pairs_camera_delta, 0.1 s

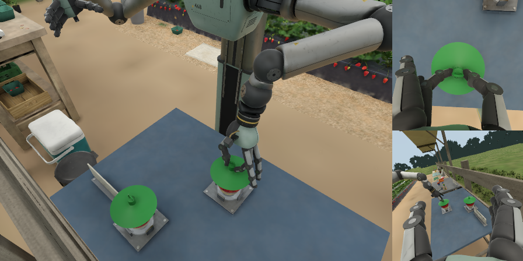R -369 -347 751, 50 66 -56, -86 46 -22, 126, tips 0 -75 145, 23 74 147, 0 74 147, -23 74 147. L 109 103 733, -18 85 49, -73 -45 51, 15, tips 0 18 143, 23 -88 140, 0 -15 145, -23 -78 145. Camera 748, -2 -70 -72

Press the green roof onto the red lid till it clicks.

R: position x=+0 y=+1 z=+0 | L: position x=+0 y=+3 z=+1 rotation rx=+0.2 ry=+0.0 rz=-0.1 grip=+1 thumb thumb_x=+0 thumb_y=+1 thumb_z=+0 index index_x=+0 index_y=+0 index_z=+0 middle middle_x=+0 middle_y=-1 middle_z=+0 ring ring_x=+0 ring_y=+0 ring_z=+0
